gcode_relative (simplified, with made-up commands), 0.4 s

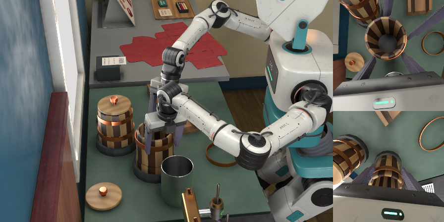R 524 99 153, 11 22 -97, -89 46 0, 95. L 527 220 153, 10 -22 -97, -91 -42 0, 95. Base. Camera 473 1402 1130, 3 -82 -57, -100 -4 0

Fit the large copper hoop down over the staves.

T1 G91 G1 X-0.1 Y0.0 Z-3.8 A0.0 B0.0 C0.0 S95.0
T2 G91 G1 X-0.2 Y0.1 Z-3.7 A0.0 B0.0 C0.0 S94.8
